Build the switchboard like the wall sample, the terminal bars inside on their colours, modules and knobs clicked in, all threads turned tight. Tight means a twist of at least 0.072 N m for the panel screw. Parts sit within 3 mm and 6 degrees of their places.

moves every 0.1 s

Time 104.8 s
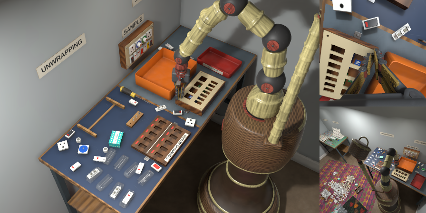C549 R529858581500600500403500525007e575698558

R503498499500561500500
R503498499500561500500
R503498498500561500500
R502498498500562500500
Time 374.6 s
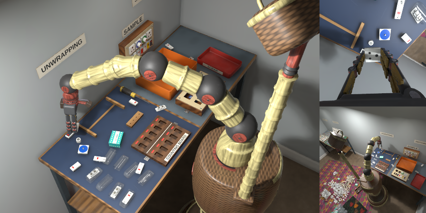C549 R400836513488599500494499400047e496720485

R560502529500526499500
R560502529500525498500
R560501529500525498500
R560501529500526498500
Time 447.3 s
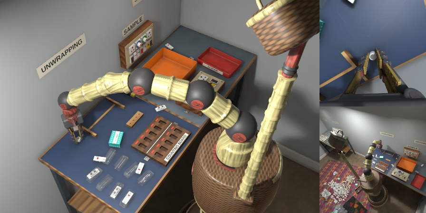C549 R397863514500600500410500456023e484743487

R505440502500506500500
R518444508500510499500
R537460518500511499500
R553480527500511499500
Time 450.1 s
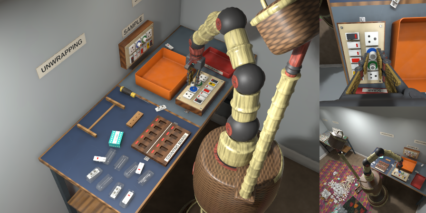C549 R548845593499600499417500555023e565700521

R503517502
R498504501
hold
hold
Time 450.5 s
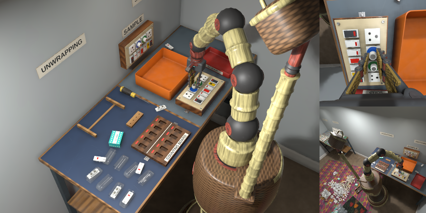C549 R549850594500600500417500556023e565702524

hold
hold
hold
R498500500
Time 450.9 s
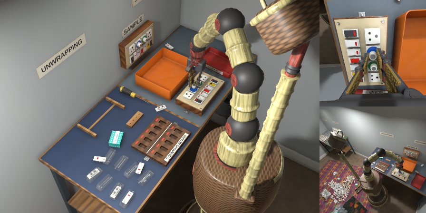C549 R549850594500600500417500556023e565702524

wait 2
R498500499
hold
R498501499
R499503499
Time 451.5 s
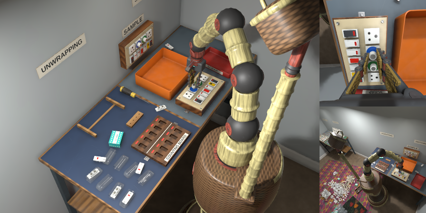C549 R549850594500600500417500556023e564702524

R499505499
R499506499
R498505499
R498505498
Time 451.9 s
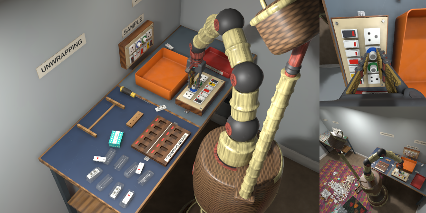C549 R549852594500600499417500556023e564703525

R498504499
R499504499
hold
R499500499
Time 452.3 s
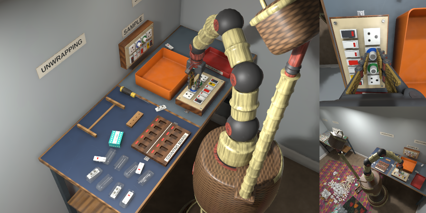C549 R549853594500600500417500556023e564704526

hold
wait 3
R499500498
hold
hold
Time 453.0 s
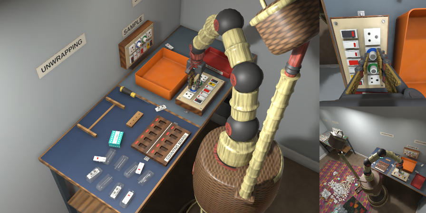C549 R549853594500600500417500556023e564704525

hold
R499502499
R499505499
R499507498
R499508498
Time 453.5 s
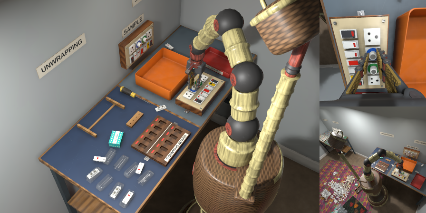C549 R549854594500600500417500556022e564704526

hold
hold
R499503498
R499500498
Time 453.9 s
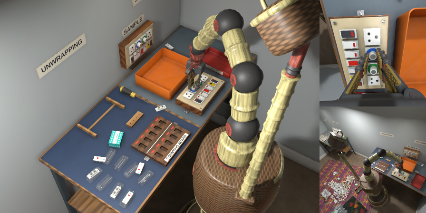C549 R549854594500600500417500556022e564704526

R499499498
hold
hold
hold
R499499498500500500540
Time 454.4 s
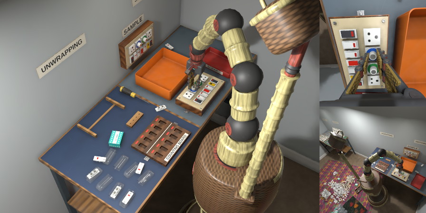C549 R549854594500600500417500556022e564704526

R499499498500500500540
R499499498500500500540
R499499499500500499540
R499499499500500499540
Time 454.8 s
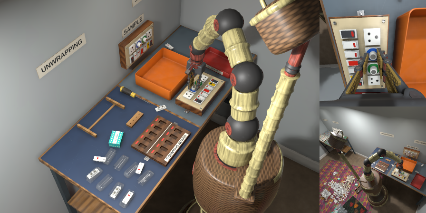C549 R549854594500600500417500556027e564704525

R498499499500500500540
R498500499499500500535
hold
R499500500500500500500
